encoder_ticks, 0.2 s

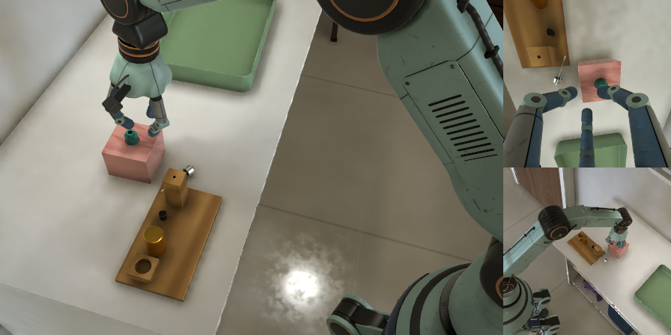R joints -3 32 79 4 55 13, 569 44 133, 5 7 -100, 98 -22 3, 35, tips 0 -25 146, 22 13 146, -22 13 147. Torso joints 217. Base. Camera 120 394 733, 32 -51 -80, -81 -59 5
2019,2414,2952,2098,2679,2192,35,0,-25,146,22,13,146,-22,13,147,217,0,0,2048

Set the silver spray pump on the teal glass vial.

2024,2411,2960,2105,2679,2292,35,0,-25,146,22,13,146,-22,13,147,217,0,0,2048
